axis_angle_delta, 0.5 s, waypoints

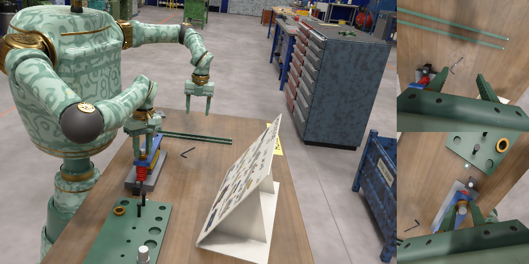R 322 -75 126, 2 -2 -100, -53 -85 1, 32. L 381 269 165, 1 -1 -100, 97 25 0, 66. Base. Camera 786 -957 663, -28 87 -42, 94 34 9

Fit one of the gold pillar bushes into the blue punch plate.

right position: 0.1 -0.1 -2.1; rotation: 0.29 -0.93 -0.21 0.1; gripper: 2.2
left position: 0.1 0.0 -0.1; rotation: 0.09 1.00 0.03 0.1
base: 0.0 0.0 0.0
